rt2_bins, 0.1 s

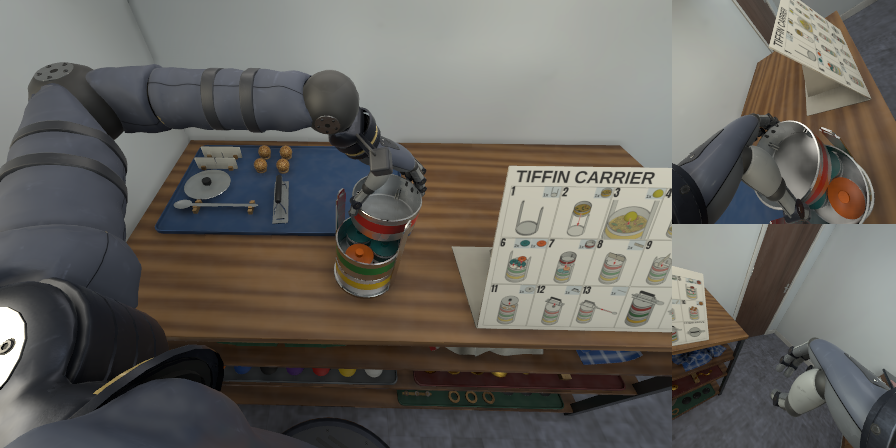R 208 -550 323, 35 -1 -94, 80 -52 30, 26, tips 15 26 124, 24 67 125, 6 67 125, -10 40 66, -21 39 59. L 491 145 176, 0 0 -100, -81 59 0, 96, tips 16 22 117, 22 -114 119, 4 -112 123, -12 -109 120, -28 -105 102. Head 30 49. Camera 118 39 541, 57 33 -75, 50 -87 0

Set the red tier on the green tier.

0 128 128 128 128 128 128 186 128 128 128 128 128 128 128 128 128 128 128 128 128 128 128 122 129 127 126 127 128 0 128 128 128 128 128 128 128 128 128 128 128 128 128 128 128 128 128
